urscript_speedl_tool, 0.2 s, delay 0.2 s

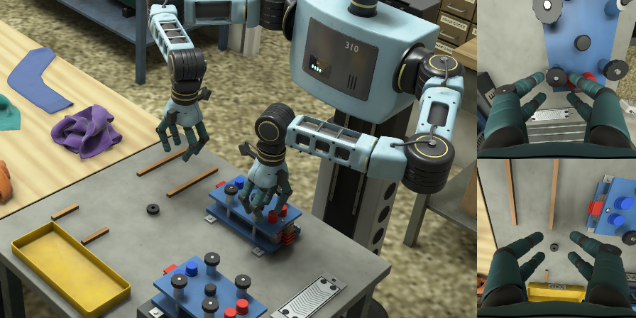R -44 980 1398, 0 100 0, 81 0 -58, 38, tips 18 -27 130, 19 27 131, -19 26 131, -19 -27 131. L 146 1013 1241, 0 100 0, 76 0 65, 35, tips 18 25 132, 19 -26 132, -19 -25 131, -19 25 131. Base. Camera 1125, 5 58 81, 100 -9 0

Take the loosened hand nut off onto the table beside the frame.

speedl(in_tool([0.000, 0.000, 0.000, 0.00, 0.00, 0.00]), a=5) # right
rq_move(169) # right
set_thumb([0.000, 0.000, 0.000]) # right
set_index([0.000, 0.000, 0.000]) # right
set_middle([0.000, 0.000, 0.000]) # right
set_ring([0.000, 0.000, 0.000]) # right
speedl(in_tool([0.003, -0.024, -0.001, -0.01, 0.00, 1.30]), a=5) # left
rq_move(207) # left
set_thumb([0.000, -0.005, -0.001]) # left
set_index([0.000, 0.000, 0.000]) # left
set_middle([0.000, 0.000, 0.000]) # left
set_ring([0.000, 0.000, 0.000]) # left
set_base([0.000, 0.000, 0.00])
